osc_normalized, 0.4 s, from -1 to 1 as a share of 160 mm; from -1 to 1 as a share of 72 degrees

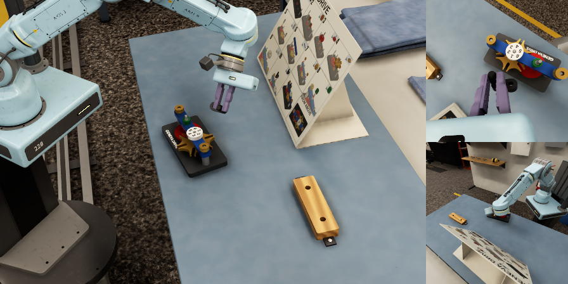R 632 182 127, 7 -68 -73, -100 -10 0, 12. Camera 1344 -786 1064, -46 60 -66, 83 56 -7

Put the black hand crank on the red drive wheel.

[-0.318, -0.118, 0.042, -0.455, -0.100, 0.152, 1.00]
